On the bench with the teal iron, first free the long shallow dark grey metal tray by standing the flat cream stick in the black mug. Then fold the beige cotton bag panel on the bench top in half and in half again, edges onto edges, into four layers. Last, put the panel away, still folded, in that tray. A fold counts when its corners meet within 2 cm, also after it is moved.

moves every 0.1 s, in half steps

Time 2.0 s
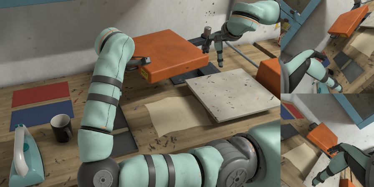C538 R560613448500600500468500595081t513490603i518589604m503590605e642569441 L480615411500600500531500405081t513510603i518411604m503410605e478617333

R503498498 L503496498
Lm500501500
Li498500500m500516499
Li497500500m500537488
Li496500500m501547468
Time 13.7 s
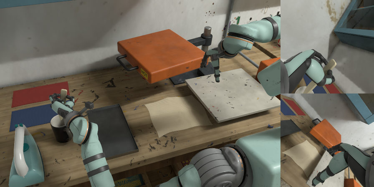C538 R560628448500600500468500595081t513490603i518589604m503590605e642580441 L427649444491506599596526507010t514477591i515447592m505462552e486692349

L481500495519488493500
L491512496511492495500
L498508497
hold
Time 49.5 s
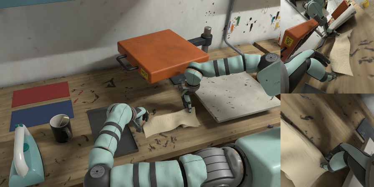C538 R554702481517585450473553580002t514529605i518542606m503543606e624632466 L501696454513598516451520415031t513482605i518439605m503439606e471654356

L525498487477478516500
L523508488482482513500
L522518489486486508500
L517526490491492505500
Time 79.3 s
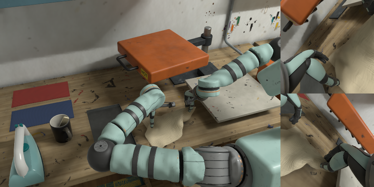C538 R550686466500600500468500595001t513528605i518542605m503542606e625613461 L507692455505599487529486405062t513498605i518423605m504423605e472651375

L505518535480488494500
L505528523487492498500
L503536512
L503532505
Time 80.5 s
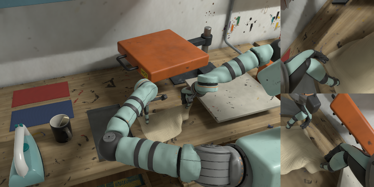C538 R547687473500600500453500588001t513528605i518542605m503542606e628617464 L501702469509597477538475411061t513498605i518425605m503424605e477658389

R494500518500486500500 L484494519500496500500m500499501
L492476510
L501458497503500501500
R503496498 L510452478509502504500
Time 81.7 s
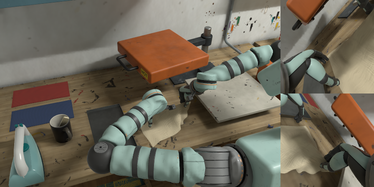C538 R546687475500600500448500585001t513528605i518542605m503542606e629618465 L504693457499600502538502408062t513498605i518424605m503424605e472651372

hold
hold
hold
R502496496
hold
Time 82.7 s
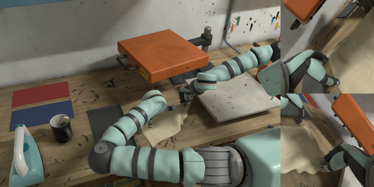C538 R546687475500600500448500585001t513528605i518542605m503542606e629618465 L504695458499600501537501407062t513498605i518424605m503424605e472652372

L508530502500504500500
L507530500500504500500
L504526500
L504522500
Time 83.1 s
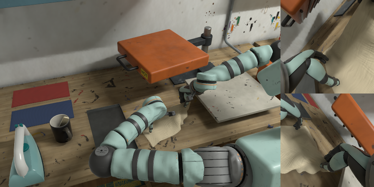C538 R546687475500600500448500585001t513528605i518542605m503542606e629618465 L505702458499600501535501406062t513498605i518424605m503424605e472656373

L503516498
L502512499
L502506499
L503502498
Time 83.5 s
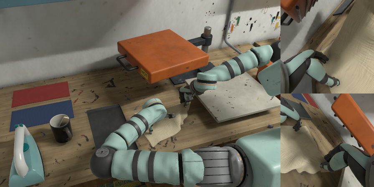C538 R546687475500600500448500585001t513528605i518542605m503542606e629618465 L505704458499600501535501406062t513498605i518424605m503424605e473658373

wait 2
Lm501499501
Lt500498500i500503500m501503501
Lt500493500i500508500m500509500
L502504499t500489500i500512500m500512500
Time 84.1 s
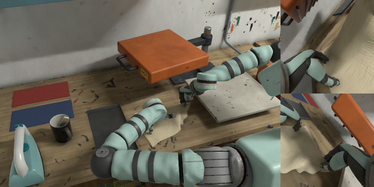C538 R546687475500600500448500585001t513528605i518542605m503542606e629618465 L505704458499600501535501406059t512498605i518427605m503426605e473658373

Lt500489500i500512500m500512500
Lt500488500i500512500m500512500
Lt501489500i500512500m500512500
Lt501489500i500506500m500508500
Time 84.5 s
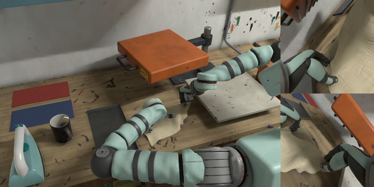C538 R546687475500600500448500585001t513528605i518542605m503542606e629618465 L505704458499600501535501406038t512490605i518440606m503441605e473658373

Lt501489500i500506500m500505500
Lt501488500m500503500
Lt501494499i500506498m500503499
Lt502487497i499512497m500506498
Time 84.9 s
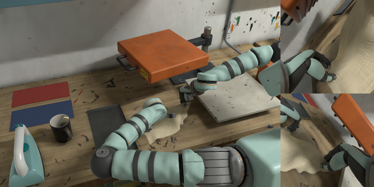C538 R546687475500600500448500585001t513528605i518542605m503542606e629618465 L505704458500600501535501406026t512484605i518445606m503446605e473658373

Lt502482496i499514496m500508498
L502504499t502484496
Li500507498m500505499
Lt501492498i500505499m500504499
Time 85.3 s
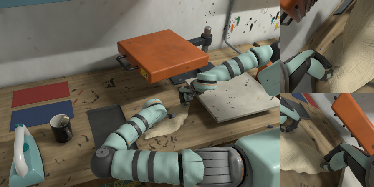C538 R546687475500600500448500585001t513528605i518542605m503542605e629618465 L505705458499600501535501406006t513472602i517456603m503452604e473658373

L503502498t501495500i500503500
Lt500498500i500502500m500503500
Lt500500501i500501500
Lt500501501i500500501
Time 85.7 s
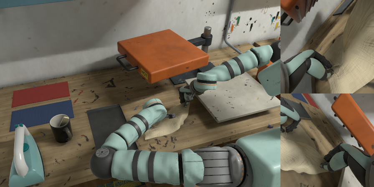C538 R546687475500600500448500585001t513528605i518542605m503542605e629618465 L505704458499600501535501406004t513471603i517458603m503453604e473658373

Lt500502501m500503500
L502504496i500499501
Lt500502501
Lm501503500
Lt500502500
hold
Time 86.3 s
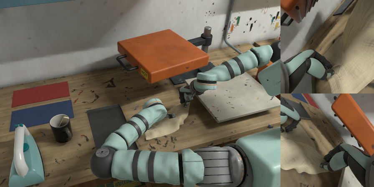C538 R546687475500600500448500585001t513528605i518542605m503542605e629618465 L505704458499600501535502406005t513473604i517458604m504454605e473658373

Li500499501m500502500
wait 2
Lt500500501
Lt500499500
Lt500495499i500501499m500503499
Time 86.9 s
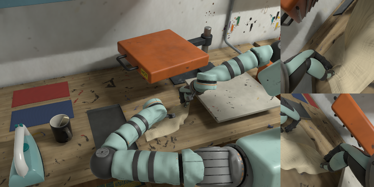C538 R546687475500600500448500585001t513528605i518542605m503542605e629618465 L505704458499600501535502406005t513475604i517459604m503455605e473658373

Lt500494499i500502499
L501502497
hold
L502500499
Li500502500m500503500
L502498499
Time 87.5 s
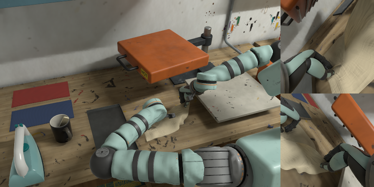C538 R546687475500600500448500585001t513528605i518542605m503542605e629618465 L505704458499600501535501406004t513474604i517459604m503455605e473658373

Lm500504499
L503498498t500494499i500503500
L503496498
L502486496
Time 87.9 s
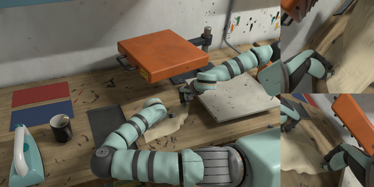C538 R546687475500600500448500585001t513528605i518542605m503542605e629618465 L505704458499600501535501406003t513474604i518460605m503457605e473658373

L502474496t500495498
L502464499t500496499i500502499
L503460501t499497500i500501500m501502500
L503472501t499497500
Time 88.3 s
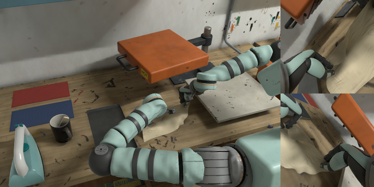C538 R546687475500600500448500585001t513528605i518542605m503542605e629618465 L505698458499600501535501406002t513473604i518460605m503458605e472654373

L502488499t499498500
Lt500497499m500503499
hold
hold
hold
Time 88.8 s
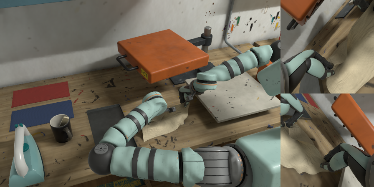C538 R546687475500600500448500585001t513528605i518542605m503542605e629618465 L505696458499600501535501406002t513473605i518459605m504459605e472654373

R508482490493504497500e503498501 L506472494493502497500t500498500
R516466483489508493500e503488498 L509446488485502495500
R519456477486512492500 L511434484482502494500m500501500
R523456472483514492500 L512432478480502494500
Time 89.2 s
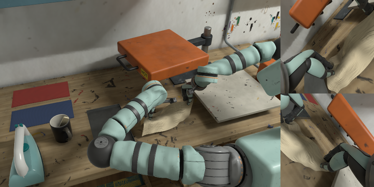C538 R549680471505599491455510589001t513528605i518542605m503542605e630615464 L507686455503599490534490406002t513474605i518459605m503459605e472647375

R524464467478512490500 L516444469477502493500t500497499
R525476461475510490500 L519460465476502491500i500502499m500502499
R525484457475510490500 L519472462473502491500
R527488456475510490500 L520478460473500491500
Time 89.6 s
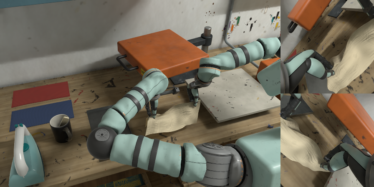C538 R554676462511595472464530588001t513528605i518542605m503542605e632612463 L511678447509595472531470410002t513474605i518459605m503460605e473640376

R528488454474508488500 L523480458473500491500m500501500
R528490454474508488500 L523482458473502491500
R524492462479508492500 L519484462477502493500
R517494471484506493500 L516486472482500494500
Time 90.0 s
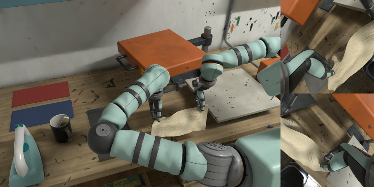C538 R560674452515588455472547584001t513528605i518542605m503542605e633611464 L515674438515588455528453416002t513474605i518459605m503460606e473635376

R511496484490502495500 L509492485491500496500
R506496494
L502498499497500499500
hold
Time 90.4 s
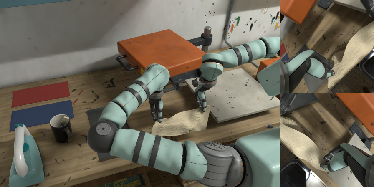C538 R560674451516586452473550582001t513528605i518542605m503542605e633612464 L515674436516586452527449418002t513474605i518459605m503460606e473634377

hold
hold
hold
R502498499
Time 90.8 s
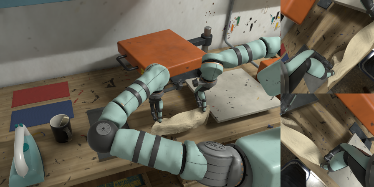C538 R560674451516586453473550582001t513528605i518542605m503542605e633612464 L515674436516586452527449418002t513474605i518459605m503460606e474634377

hold
hold
hold
hold
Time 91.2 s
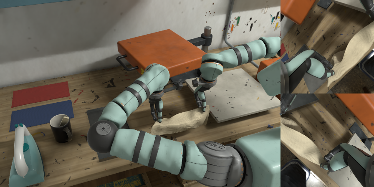C538 R560674451516586453473550582001t513528605i518542605m503542605e633612464 L515674436516586452527449418002t513474605i518459605m503460606e474634377

hold
hold
hold
hold
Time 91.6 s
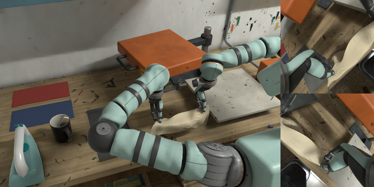C538 R560674451516586453473550582001t513528605i518542605m503542605e633612464 L515674436516586452527449418002t513474605i518459605m503460606e474634377

hold
hold
hold
hold
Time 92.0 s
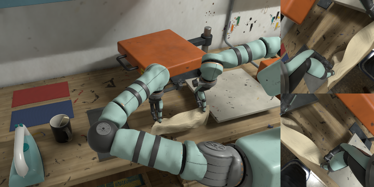C538 R560674451516586453473550582001t513528605i518542605m503542605e633612464 L515674436516586452527449418002t513474605i518459605m503460606e474634377

hold
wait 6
R503498498501500502500 L502496499503500501500
R504496500507500503500 L501494497507500503500
R506494499512500504500 L501494497512500504500
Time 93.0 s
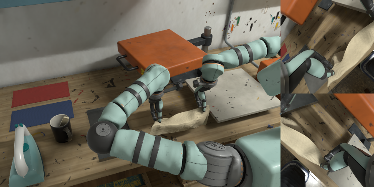C538 R560674451515588455472547584001t513528605i518542605m503542605e634611464 L515674437515588455528453416002t513474605i518459605m503460606e473634376

R506494499515500505500 L501494497515500505500
R506494499515500505500 L500492496515500505500
R507494500515500505500 L500494496515500505500
R507494500515500505500 L501494497515500505500
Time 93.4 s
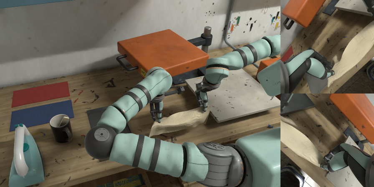C538 R561673452512593465470537588001t513528605i518542605m503542606e635608463 L515673436512593464529462412002t513474605i518459605m503460606e473633371

R506494499515500505500 L501494497515500505500e498506485
R506494499515500505500 L501494497515500505500
R506494499515500505500 L500494496515500505500
R506492499515500505500 L500492496513500506500
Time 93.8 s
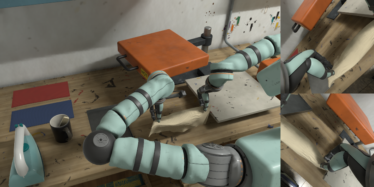C538 R562673452508597477469525592001t513528605i518542605m503542606e635606462 L514673436508597476531475408002t513474605i518459605m503460606e473633366

R508494498512500504500 L501494497513500506500
R507496500512500504500 L501494497512500504500
hold
hold
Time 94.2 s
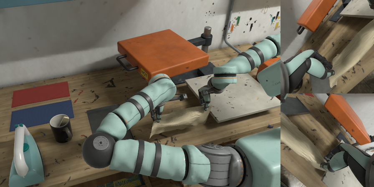C538 R562672452506598484469517593001t513528605i518542605m503542606e636604460 L514672436505598483531482407002t513474605i518459605m503460606e473632363

hold
hold
R503496498 L502496499
hold
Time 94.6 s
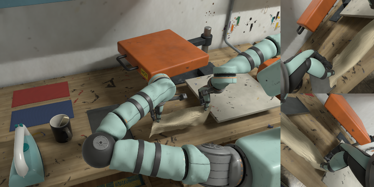C538 R562672452506598483469518593001t513528605i518542605m503542606e636604460 L513672436506598482531482407002t513474605i518459605m503460606e473632363

hold
hold
hold
hold
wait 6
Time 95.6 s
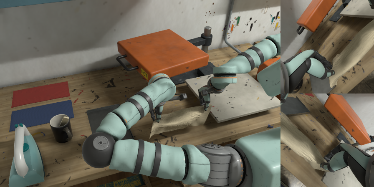C538 R562672452506598483469518593001t513528605i518542605m503542606e636604460 L513672436506598482531482407002t513474605i518459605m503460606e473632363

R500502496493500497500 L500502496494500499500
R495506491485500495500 L495506491485500495500
R493508488481500495500 L494508490481500493500
R493508488480500494500 L494508490480500494500
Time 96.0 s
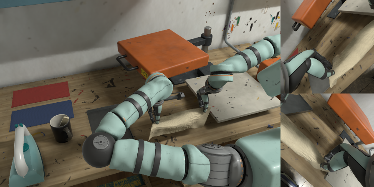C538 R561674451509596474469527591001t513528605i518542605m503542606e634606461 L512674435509596474530472409002t513474605i518459605m503460606e473633364

R493508488480500494500 L493506488480500494500
R491510489480500494500 L494508490480500494500
R490516504481500493500 L493516504481500495500
R491522520482500494500 L491522520482500494500
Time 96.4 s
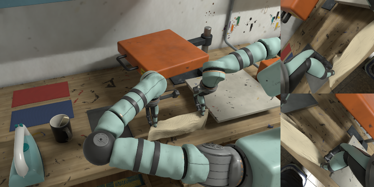C538 R558677449514590460471543586001t513528605i518542605m503542606e631611463 L510677433513590459529457414002t513474605i518459605m503460606e472635368

R490528534483500496500 L492528533485500495500
R492532545488500496500 L494530544489500497500
R495530545492500498500 L493530546492500498500
R496530543496500500500 L494530544494500499500
